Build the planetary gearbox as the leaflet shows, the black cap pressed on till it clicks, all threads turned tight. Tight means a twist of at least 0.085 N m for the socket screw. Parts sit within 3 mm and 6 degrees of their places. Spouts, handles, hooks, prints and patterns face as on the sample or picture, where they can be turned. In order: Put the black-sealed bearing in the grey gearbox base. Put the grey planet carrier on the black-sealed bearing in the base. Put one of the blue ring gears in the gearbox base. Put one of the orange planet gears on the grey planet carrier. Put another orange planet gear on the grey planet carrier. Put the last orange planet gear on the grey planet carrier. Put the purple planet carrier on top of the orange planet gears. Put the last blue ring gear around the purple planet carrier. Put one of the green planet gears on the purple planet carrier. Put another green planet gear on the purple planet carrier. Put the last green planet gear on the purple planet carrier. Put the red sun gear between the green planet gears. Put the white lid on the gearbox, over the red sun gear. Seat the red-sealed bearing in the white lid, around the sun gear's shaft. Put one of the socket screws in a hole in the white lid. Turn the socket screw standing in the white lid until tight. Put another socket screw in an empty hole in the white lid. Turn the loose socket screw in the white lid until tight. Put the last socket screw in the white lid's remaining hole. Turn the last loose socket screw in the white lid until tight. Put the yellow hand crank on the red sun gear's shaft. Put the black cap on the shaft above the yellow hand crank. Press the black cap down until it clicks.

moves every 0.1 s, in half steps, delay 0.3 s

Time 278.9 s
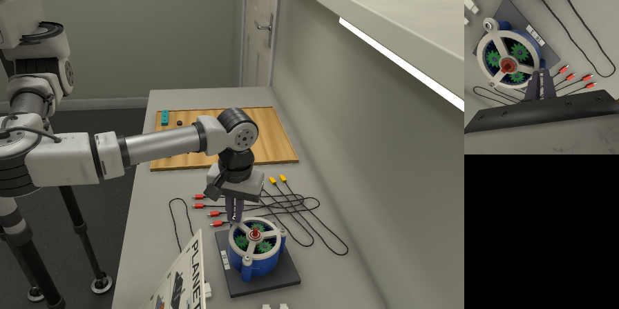C536 R503642380501600499408501539008e417582352

R500500500499396502500
R500500500500386500500
R500500500500386500500e498508499
R500500500497386501500
R500500500497386501500
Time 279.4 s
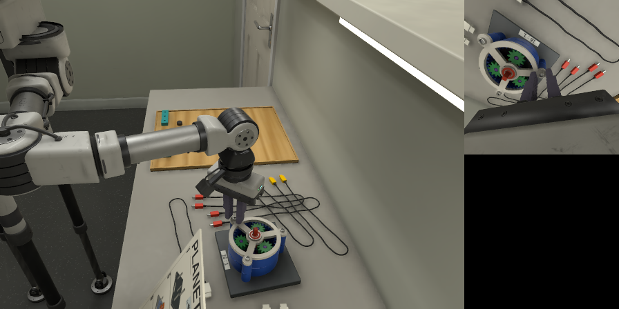C536 R503642380501600499409501541016e417581352

R500500500497386501500
R500500500500388500500
R500500500500388500500
R500500500499386502500
R500500500497386501500
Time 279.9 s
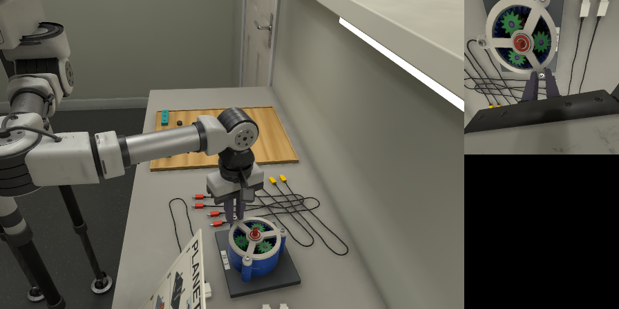C536 R503642380501600499417500445015e417582352

R500500500497386501500e498508499
R500500500499386502500
R500500500499386502500
R500500500500386500500
R500500500500386500500
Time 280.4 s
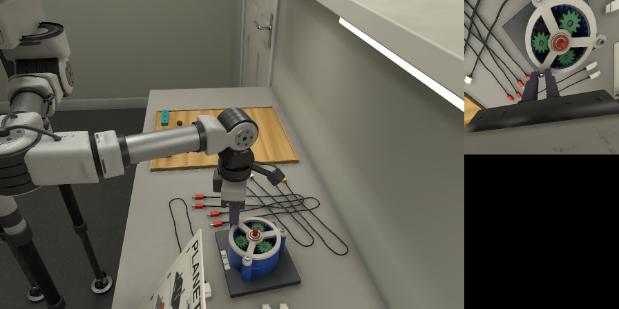C536 R503642380501600499502499400015e417582352

R500498500499388502500
R500500500497388501500
R500500500497386501500
R500500500500386500500e500504500
R500498500499394502500
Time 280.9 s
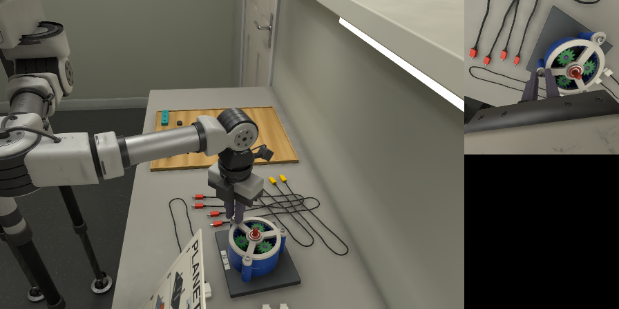C536 R503642380501600499586499448015e417582352

R500500500500432500500
R500500500500472500500
hold
hold
R500500500500546500485
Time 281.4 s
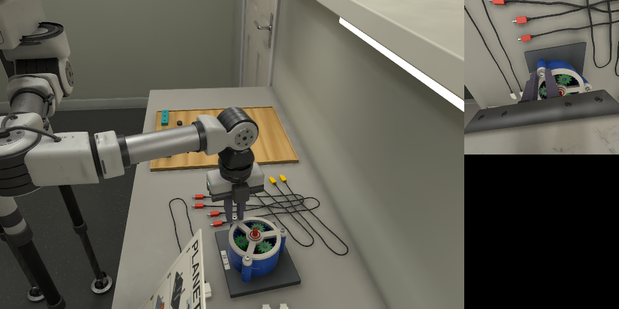C536 R503642380501600499594499534015e417582352

R500500500500590500500
R500500500501612498500e500502500
R502500501501612498500
R500500500503614499500
R500500500503614499500
